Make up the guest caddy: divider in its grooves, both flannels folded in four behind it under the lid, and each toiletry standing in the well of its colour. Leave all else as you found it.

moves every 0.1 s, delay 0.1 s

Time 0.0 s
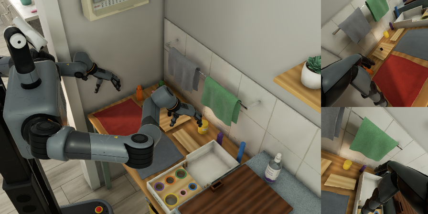C545 R527772494500600500597500524096t517487622i529606624m506607625r482607621e483705400 L429791570500600499403499477096t517513622i529394623m506393625r482393621e319733544

hold
L506503493
L515508483500500499500
L526510474500500498500
L534509467500499497500
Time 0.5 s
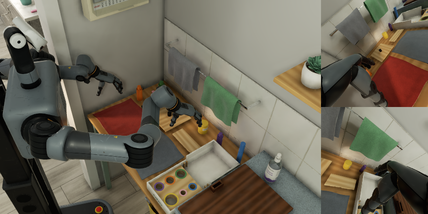C545 R527772495500600500597500524096t517487622i529606624m506607625r482607621e483705400 L433794565500600499403500477096t517513622i529394623m506393625r482393621e321737544

L539504464500499496500
L540498464500499495500
L540490467500498493500
L539482470500498492500
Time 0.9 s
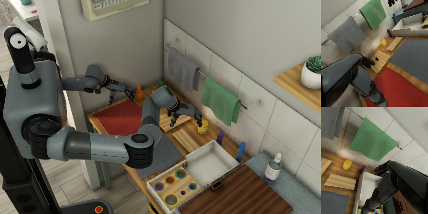C545 R527772494500600500597500524096t517487622i529606624m506607625r482607621e483705400 L451794550507600499403506475096t517513622i529394623m506393625r482393621e333752543

L538475473500498491500
L536470476500498491500
L529473482500499492500
L521479488500499494500
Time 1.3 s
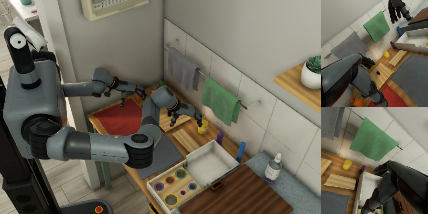C545 R527772494500600500597500524096t517487622i529606624m506607625r482607621e483705400 L467783539519598501406519472096t517513622i529394623m506393625r482393621e347764541

L512488493500499496500
hold
hold
hold
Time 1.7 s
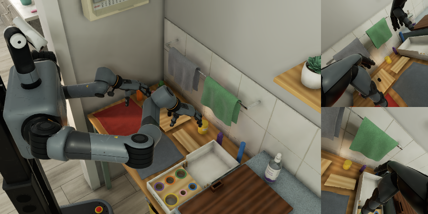C545 R527772494500600500597500524096t517487622i529606624m506607625r482607621e483705400 L472779536524597501407523472096t517513622i529394623m506393625r482393621e354767540

L500500500 B497500496
B489500485
B478501469
R497497497 L497498498 B467501453
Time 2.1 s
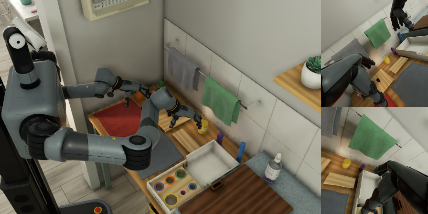C545 R526773490499600500598501521096t517487622i529606623m506607625r482607621e481705398 L472779533524597500406523474096t517513622i529394623m506393625r482393621e353767540

L496496496 B459502443
R496497497 B452503435
B449503430
B447504429
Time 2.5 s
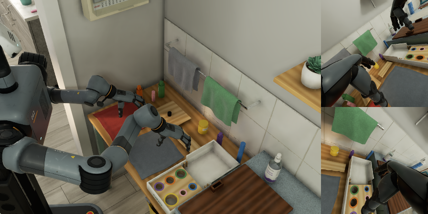C545 R510772459500600500600500503096t517487622i529606623m506607625r482607621e453705379 L465779511524597496403523491096t517513622i529394623m506393625r482393621e351767540

B449503431
B453503437
B459502446
B468502457
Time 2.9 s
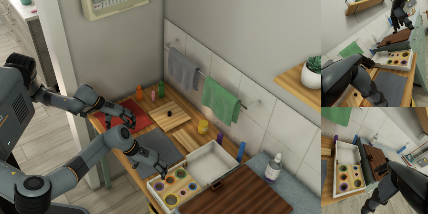C545 R486772429500600500598500483096t517487622i529606623m506607625r482607621e413705362 L453778489522597491403523511096t517513622i529394623m506393625r482393621e347767540

R503502501 L503502501 B477501471
B489501486
R504502502 L503502502 B501501496
R504502502 B513501494
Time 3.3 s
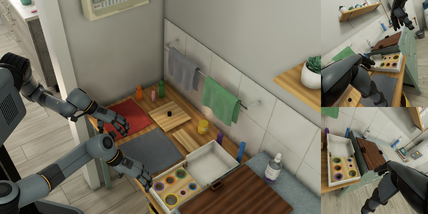C545 R476772419500600500597500475096t517487622i529606623m506607625r482607621e393705357 L447778482522597489405524519096t517513622i529394623m506393625r482393621e345767541

B525500486
B536500476
R502502496 B546499469
R502502496 L502501497 B554498466
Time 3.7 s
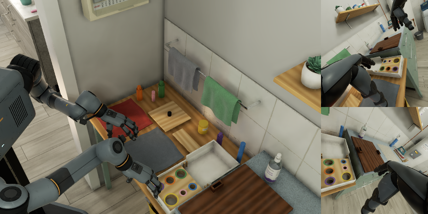C545 R486772411500600500596500472096t517487622i529606623m506607625r482607621e400705353 L460779475521597488405524522096t517513622i529394623m506393625r482393621e357767538

B561498463
B565498464
L501500499 B565498463
B563498463
